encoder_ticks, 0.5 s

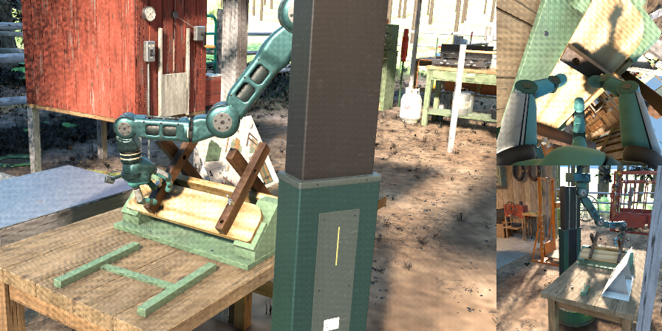R joints -64 27 64 -3 -97 120, 328 306 130, 36 -61 -70, 43 -56 71, 42, tips 0 -31 153, 22 13 150, -27 15 152. Torso joints 799. Base. Camera -1286 780 641, 88 -42 -25, -42 -91 4
1316,2360,2778,2017,944,3410,42,0,-31,153,22,13,150,-27,15,152,799,0,0,2048

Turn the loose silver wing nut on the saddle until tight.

1311,2370,2779,2021,932,3412,47,0,-31,152,29,17,153,-27,16,152,799,0,0,2048
